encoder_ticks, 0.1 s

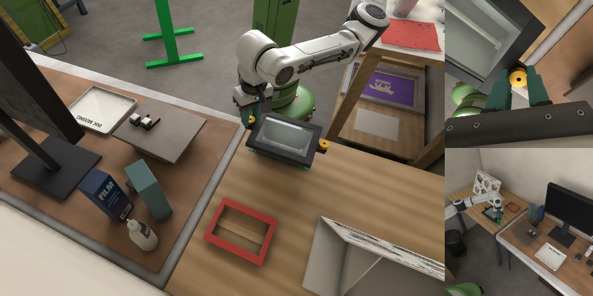R joints 50 86 76 45 -77 -98 97, 497 -631 132, 0 0 -100, -17 -99 0, 27. Torso joints 317. Base. Camera 873 -969 692, -49 31 -81, 56 83 -3
2612,3029,2909,2559,1171,938,3146,27,317,0,0,2048

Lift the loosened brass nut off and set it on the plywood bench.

2611,3020,2887,2566,1197,928,2843,0,317,0,0,2048
